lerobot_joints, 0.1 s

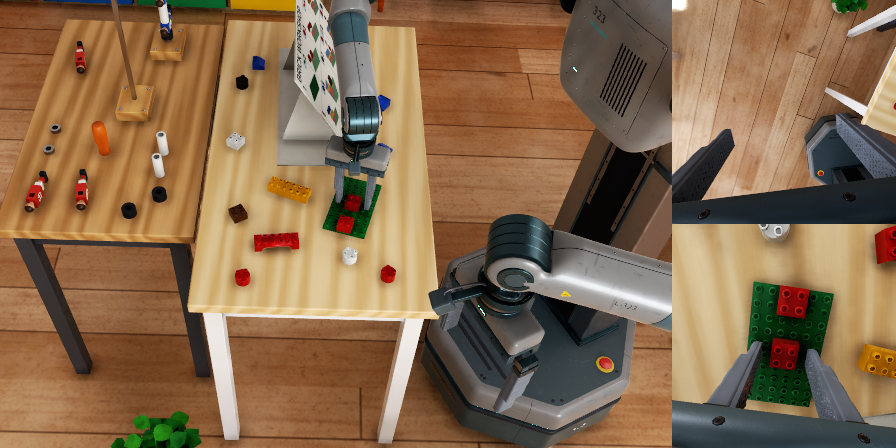R joints 61 46 -93 112 -118 77 23, 492 -228 28, 0 0 -100, 74 -68 0, 54. L joints 106 52 -95 90 100 -98 39, 635 370 403, 0 0 -100, 0 -100 0, 128. Torso joints 760. Base. Camera 1077 724 1365, -31 -53 -79, -89 44 5
{"right_j1.pos": 61.5, "right_j2.pos": 45.8, "right_j3.pos": -92.8, "right_j4.pos": 112.3, "right_j5.pos": -117.8, "right_j6.pos": 76.7, "right_j7.pos": 22.8, "right_grip.pos": 43, "left_j1.pos": 106.1, "left_j2.pos": 51.5, "left_j3.pos": -94.8, "left_j4.pos": 90.4, "left_j5.pos": 100.0, "left_j6.pos": -97.6, "left_j7.pos": 39.1, "left_grip.pos": 100, "t1.pos": 760.3, "forward.pos": 0.0, "left.pos": 0.0, "turn_left.pos": 0.0}

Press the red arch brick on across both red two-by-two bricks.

{"right_j1.pos": 63.2, "right_j2.pos": 46.5, "right_j3.pos": -91.3, "right_j4.pos": 114.2, "right_j5.pos": -116.1, "right_j6.pos": 78.8, "right_j7.pos": 25.0, "right_grip.pos": 43, "left_j1.pos": 106.1, "left_j2.pos": 51.5, "left_j3.pos": -94.8, "left_j4.pos": 90.4, "left_j5.pos": 100.0, "left_j6.pos": -97.6, "left_j7.pos": 39.2, "left_grip.pos": 100, "t1.pos": 760.4, "forward.pos": 0.0, "left.pos": 0.0, "turn_left.pos": 0.0}
